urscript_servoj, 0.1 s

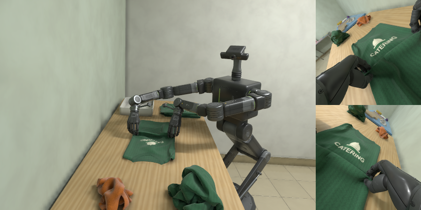R joints 78 38 -72 49 107 -63 -48, 639 -274 31, -7 9 -99, 63 78 3, 2, tips 18 43 122, 21 61 125, 5 59 125, -13 54 122, -28 56 110. L joints 84 -14 -96 76 48 -107 132, 462 -131 32, 9 -5 -99, -74 -68 -3, 3, tips 19 -43 121, 24 -62 126, 5 -60 125, -12 -55 122, -28 -56 109. Torso joints 241. Base. Camera 1379 1005 678, -55 -78 -29, -82 56 5
servoj([1.3631, 0.6659, -1.2565, 0.8630, 1.8726, -1.1003, -0.8398]) # right
rq_move(251) # right
set_thumb([0.018, 0.043, 0.122]) # right
set_index([0.021, 0.061, 0.125]) # right
set_middle([0.005, 0.059, 0.125]) # right
set_ring([-0.013, 0.054, 0.122]) # right
set_little([-0.028, 0.056, 0.110]) # right
servoj([1.4654, -0.2498, -1.6737, 1.3241, 0.8377, -1.8720, 2.3084]) # left
rq_move(248) # left
set_thumb([0.019, -0.043, 0.121]) # left
set_index([0.024, -0.062, 0.126]) # left
set_middle([0.005, -0.060, 0.125]) # left
set_ring([-0.012, -0.055, 0.122]) # left
set_little([-0.028, -0.056, 0.109]) # left
set_torso([0.241])
set_base([0.000, 0.000, 0.0000])

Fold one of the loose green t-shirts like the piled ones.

servoj([1.3804, 0.6540, -1.2491, 0.8517, 1.8729, -1.1161, -0.8307]) # right
rq_move(255) # right
set_thumb([0.020, 0.072, 0.105]) # right
set_index([0.020, 0.039, 0.116]) # right
set_middle([0.005, 0.049, 0.120]) # right
servoj([1.4820, -0.2377, -1.6554, 1.3424, 0.8427, -1.8922, 2.3088]) # left
rq_move(255) # left
set_thumb([0.020, -0.072, 0.105]) # left
set_index([0.020, -0.039, 0.117]) # left
set_middle([0.005, -0.049, 0.120]) # left
set_ring([-0.012, -0.053, 0.122]) # left
set_base([0.000, 0.000, 0.0001])
